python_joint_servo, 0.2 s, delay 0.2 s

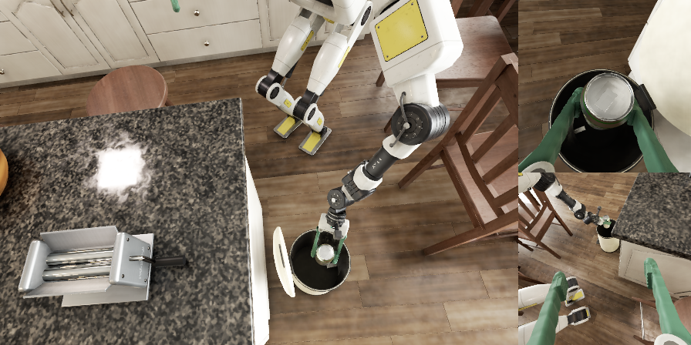R joints 170 53 -92 144 -45 20 -51, 407 -86 1088, 19 65 -73, 96 -27 2, 124. L joints 86 49 -117 68 9 -34 -58, 625 562 442, 64 26 -72, 38 -92 0, 63. Torso joints 279. Camera 846 586 1566, -26 -36 -90, -65 75 -11
right.servo_j([2.959, 0.930, -1.597, 2.509, -0.783, 0.342, -0.887])
right.gripper.move(0.124)
left.servo_j([1.504, 0.853, -2.041, 1.180, 0.158, -0.587, -1.011])
left.gripper.move(0.063)
torso.move(0.279)

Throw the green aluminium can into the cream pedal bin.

right.servo_j([2.958, 0.930, -1.598, 2.509, -0.783, 0.342, -0.888])
left.servo_j([1.376, 0.667, -1.967, 0.877, 0.099, -0.562, -0.870])
left.gripper.move(0.061)
